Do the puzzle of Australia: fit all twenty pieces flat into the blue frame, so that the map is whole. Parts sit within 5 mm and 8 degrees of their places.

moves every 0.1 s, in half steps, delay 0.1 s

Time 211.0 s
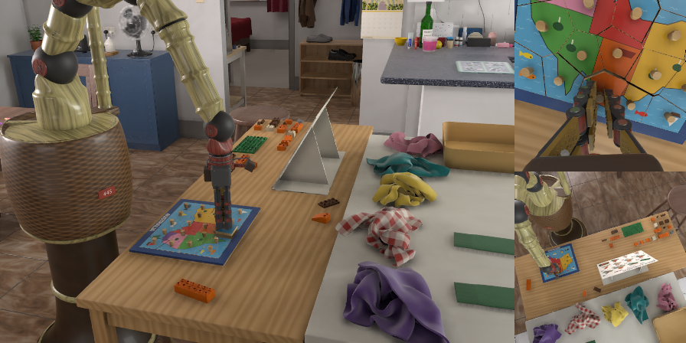C523 R471669565499600500495500600009e422510589

R497512500
R497510500
R497508500
hold
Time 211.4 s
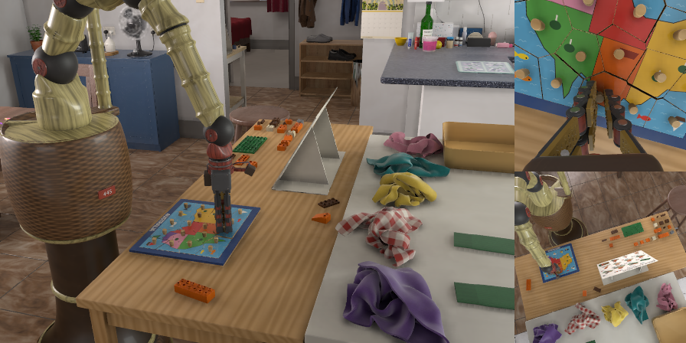C523 R471672564500600500495500600009e423512589

hold
hold
R496498501500500500516
hold
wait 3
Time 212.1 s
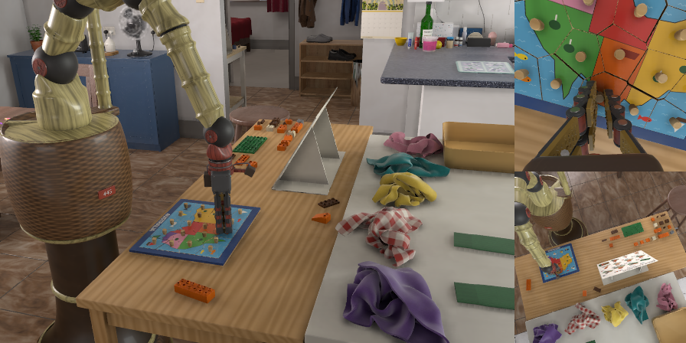C523 R471672564500600500495500600009e423513589

R498496501
hold
hold
hold
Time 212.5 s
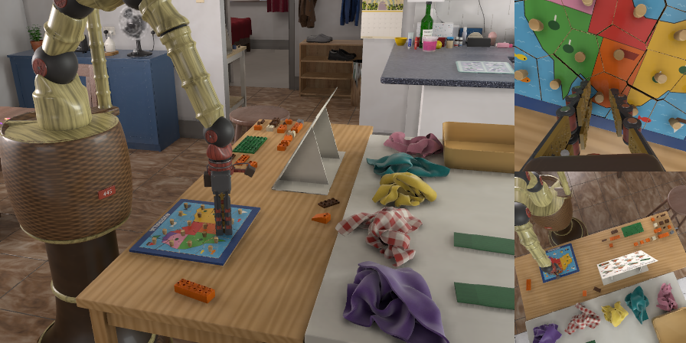C523 R471672565500600500495500600025e423513589

hold
R497488500
R497476500
R497456500
R492438503
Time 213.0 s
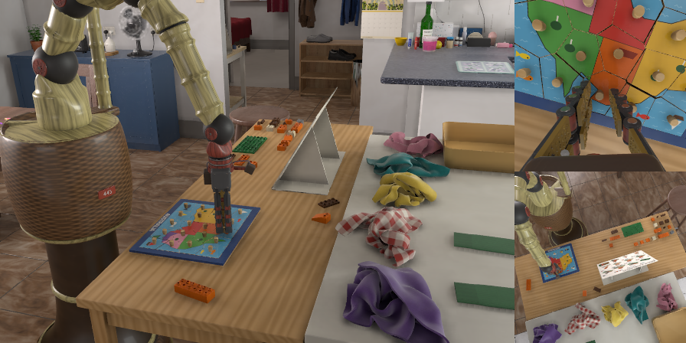C523 R471670565500600500495500600025e422511589

R481418508
R469408515
R458402520
R452404522
